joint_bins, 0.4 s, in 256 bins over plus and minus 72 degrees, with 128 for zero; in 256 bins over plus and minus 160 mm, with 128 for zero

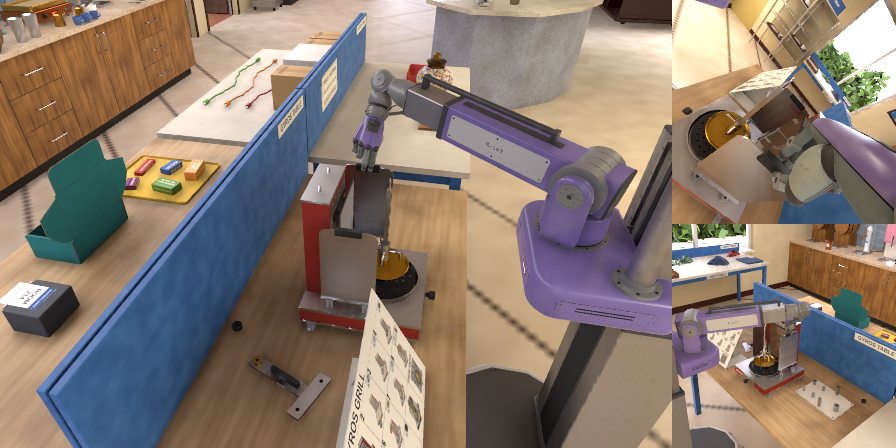R joints 32 97 100 38 -107 -117, 560 -194 377, 18 0 -98, 1 100 0, 7, tips 15 36 122, 24 58 122, 5 58 123, -8 28 64, -17 31 56. Torso joints 707. Base. Camera 383 960 1021, 19 -79 -59, -97 -22 -1

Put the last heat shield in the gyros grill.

128 128 126 128 128 128 0 128 128 128 128 128 128 128 128 128 128 128 128 128 128 128 128 128 128 128
